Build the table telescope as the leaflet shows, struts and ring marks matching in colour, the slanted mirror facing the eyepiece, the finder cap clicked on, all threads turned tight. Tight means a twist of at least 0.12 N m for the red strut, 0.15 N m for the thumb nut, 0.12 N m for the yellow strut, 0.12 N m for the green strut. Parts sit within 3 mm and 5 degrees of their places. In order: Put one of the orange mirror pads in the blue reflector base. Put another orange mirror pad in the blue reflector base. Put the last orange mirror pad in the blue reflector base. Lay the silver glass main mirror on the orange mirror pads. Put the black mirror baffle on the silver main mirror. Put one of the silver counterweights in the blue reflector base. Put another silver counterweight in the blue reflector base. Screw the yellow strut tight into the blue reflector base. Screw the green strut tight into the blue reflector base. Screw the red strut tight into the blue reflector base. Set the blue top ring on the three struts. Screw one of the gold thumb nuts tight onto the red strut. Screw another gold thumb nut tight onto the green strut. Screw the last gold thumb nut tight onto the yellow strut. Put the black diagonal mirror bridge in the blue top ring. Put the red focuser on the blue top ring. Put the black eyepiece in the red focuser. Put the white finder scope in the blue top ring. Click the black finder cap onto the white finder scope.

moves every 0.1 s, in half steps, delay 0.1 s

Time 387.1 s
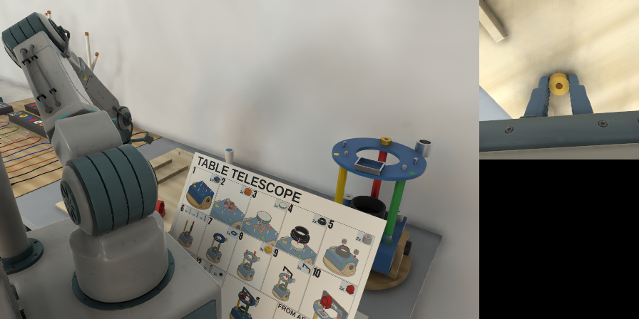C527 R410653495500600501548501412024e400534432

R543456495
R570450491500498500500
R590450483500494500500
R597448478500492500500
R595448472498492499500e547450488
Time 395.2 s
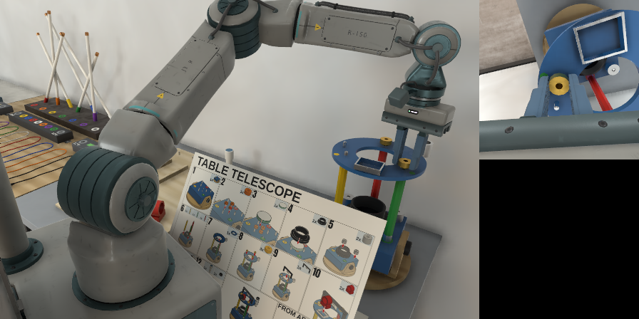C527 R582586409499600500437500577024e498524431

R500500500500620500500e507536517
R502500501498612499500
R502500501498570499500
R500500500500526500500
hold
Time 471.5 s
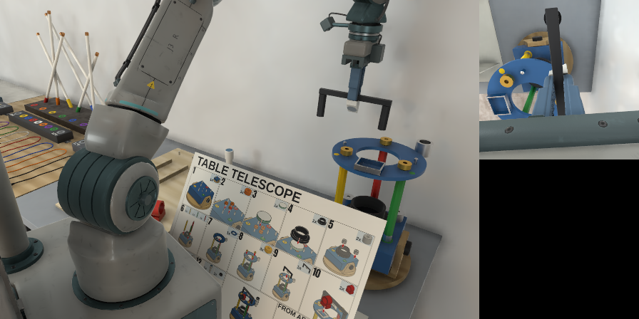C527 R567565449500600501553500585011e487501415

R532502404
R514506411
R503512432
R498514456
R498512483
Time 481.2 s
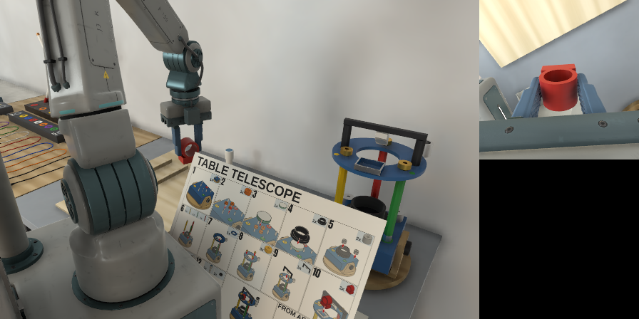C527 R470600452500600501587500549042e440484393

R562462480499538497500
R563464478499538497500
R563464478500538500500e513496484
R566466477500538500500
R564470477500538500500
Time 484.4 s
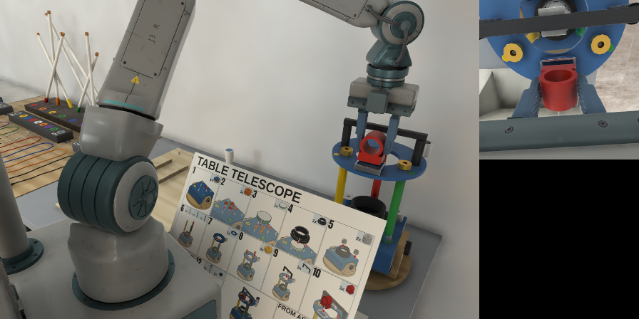C527 R565578409502600500585499447042e480495408

R502508501
R502508501
R500508500
R498510499
R500510500
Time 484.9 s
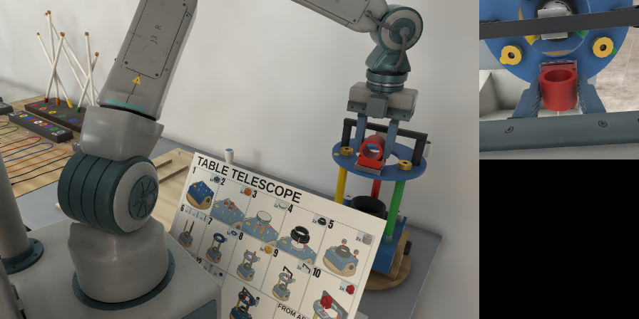C527 R565580410502600500586499448042e481495409

R500512500
R500512500
R500508500
hold
hold
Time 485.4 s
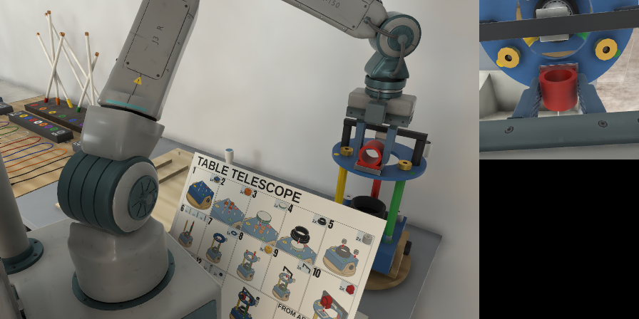C527 R565583410501600500586499448042e481496409

R500502500500500500513
hold
hold
hold
R500482500
R500456500
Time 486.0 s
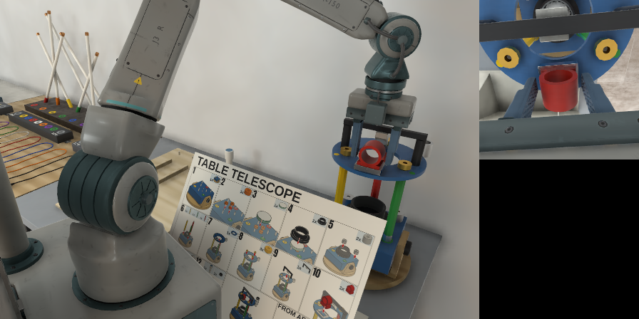C527 R565583410501600500586499448055e482496409

R492438512e478486491
R476434530e464486495
R452452554496500503500
R429482565493500505500
R413504568490500506500
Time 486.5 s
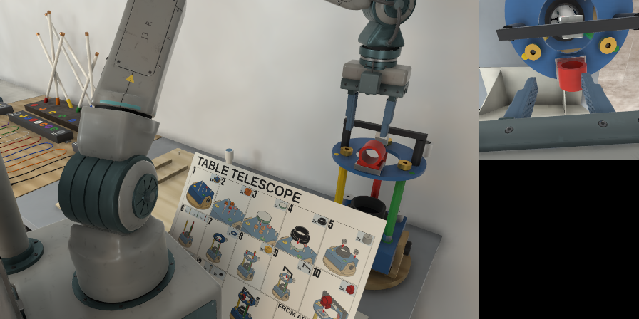C527 R560570416501600500586499448055e474492408

R407514567489500508500e443498515
R405518566488500510500
R406522564488500510500
R405524562489500508500
R405526559489500508500e452510523
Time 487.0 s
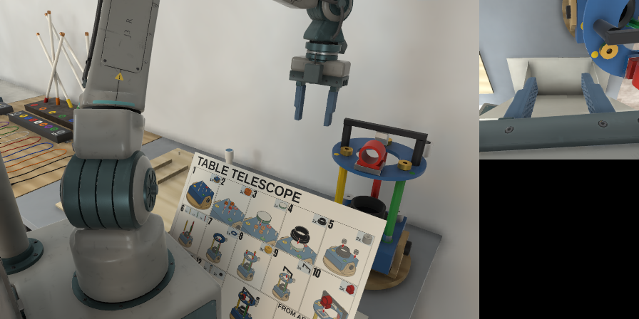C527 R536573433494599490586500448055e460492411

R405526559489500508500
R405528559486500509500
R404528556488500510500
R404528556489500508500e459522526
R403528558489500508500e458526530
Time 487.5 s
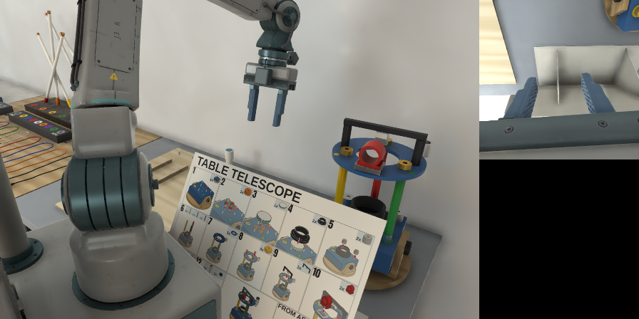C527 R511580449487597479586500448055e449495417

R404530556489500508500e461528532
R405532554489500508500e464528531
R403532553489500508500e466530532
R401532553488500510500e467534530
R404532552488502510500e468538531
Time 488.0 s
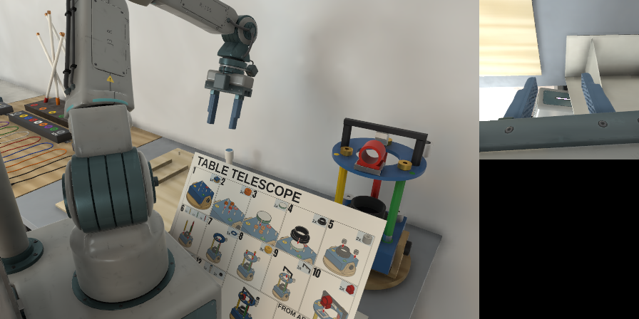C527 R485588464481593469586500448055e438502425

R404534552491502509500e468540531
R402534551491500509500
R401536548489500508500
R403538549489500508500
R404538547489500508500e474552534
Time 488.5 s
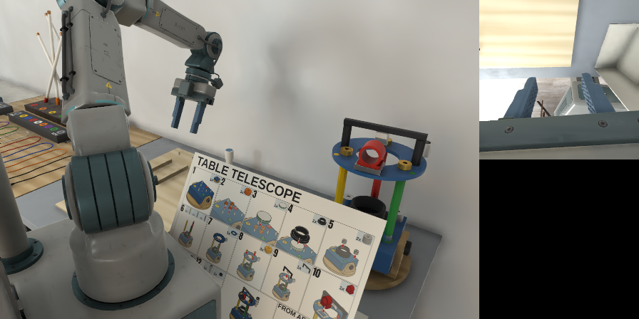C527 R459597477474588460585501448055e430513433

R403538545489500508500e474556534
R401540544489500508500e477558531
R400542541491500509500e482560531
R401544539491502509500e484562530
R400546536489502508500e486566531
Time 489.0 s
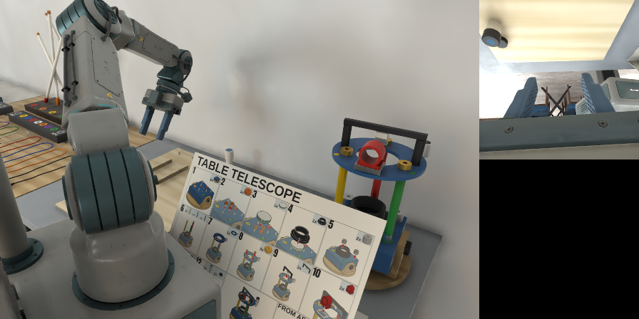C527 R433608489469581451585502448055e424528441

R402548533489500508500e489572530
R402552528488500510500e491578527
R405554519491502509500
R411558506492502507500
R429554495495502504500
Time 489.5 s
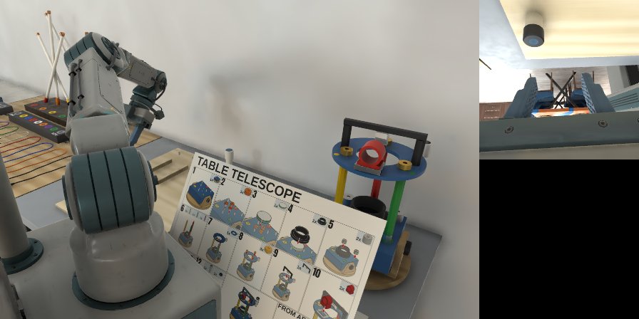C527 R407621497463573443585502448055e420547449

R450546483498500504500
R472528484
R491514491
hold
hold
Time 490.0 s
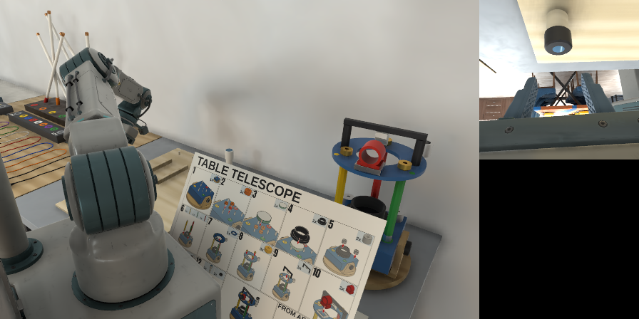C527 R395631494461571441585503447055e416553449

hold
R501518498499500497500
R503536499
R503548499
R502546501
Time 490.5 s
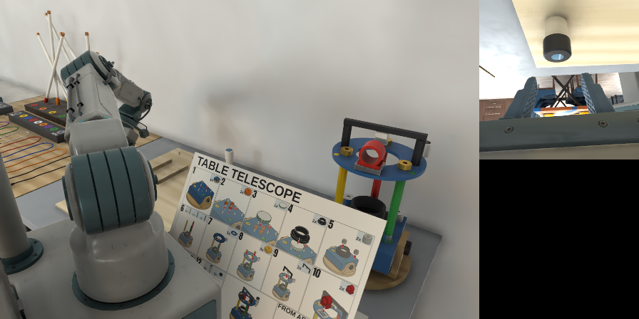C527 R396635494462571441585502447055e416556449

R501542498e495534504
R500534500e496526500
R500520500
hold
hold
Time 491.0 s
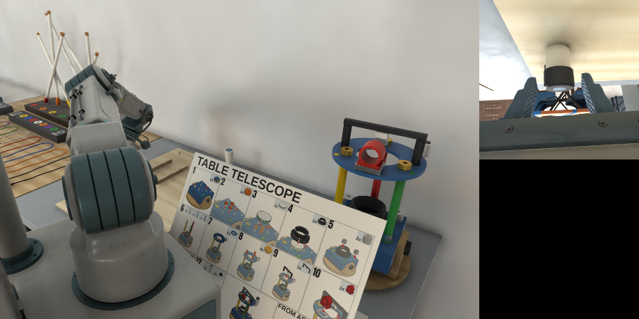C527 R396644494462571441585502447055e417563451

hold
R498500499500500500471
hold
hold
hold
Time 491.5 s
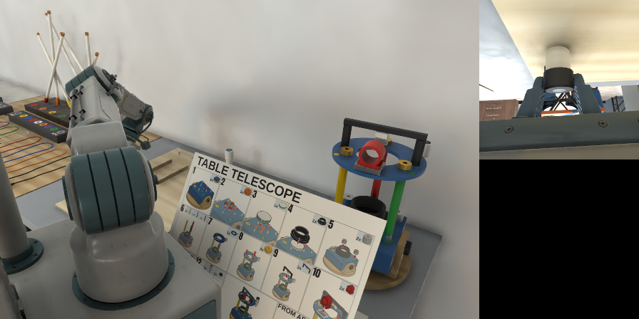C527 R396644494462571441585502447036e417563451

R502494501
R512476504
R523454507
R543436504
R561424500
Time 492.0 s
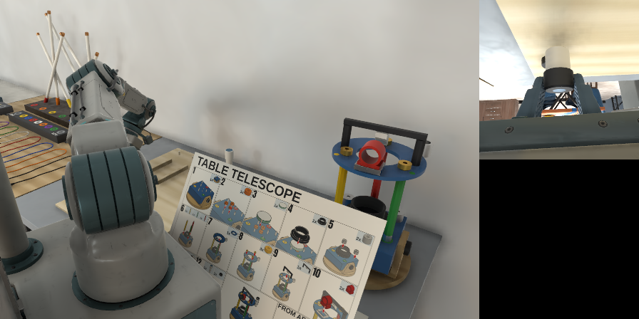C527 R399638495462571441585502447035e418560451

R574422487
R578424475e511428483
R578428466e509428478
R577432459e510430476
R580434454e515432476
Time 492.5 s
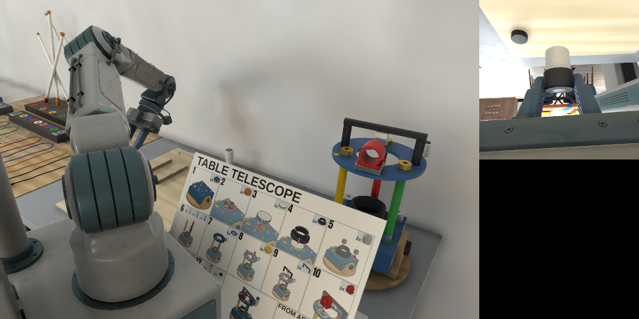C527 R418619490462571441585502447035e422542448

R579436451e515436474
R579440446
R578442444501500498500
R580446445508500493500
R582450445518500487500e505426446
